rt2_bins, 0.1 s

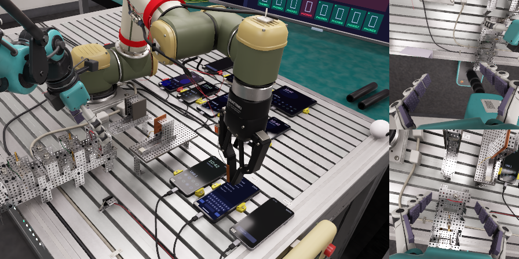R 609 160 114, 33 0 -95, 0 -100 0, 104. L 462 340 298, 0 0 -100, 31 -95 0, 116. Camera 266 -510 662, 59 55 -59, 72 -69 7

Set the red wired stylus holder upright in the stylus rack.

0 121 128 143 128 128 128 26 128 128 128 128 128 128 0
